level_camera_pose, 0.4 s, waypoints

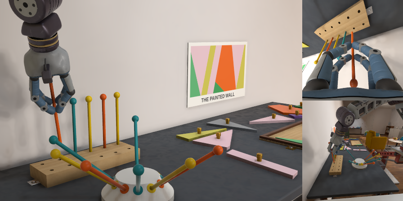R -227 149 771, -4 90 44, -96 8 -27, 0, tips 18 -8 146, 18 5 146, -18 11 147, -18 -9 147. Base. Camera 326, 0 18 98, 100 0 0
R443537443496590544404508473000t500500500i500500500m500500500r500500500 B500500500

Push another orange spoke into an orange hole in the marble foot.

R447538439511598517418518446000t500502499i500496498m500493498r500507497
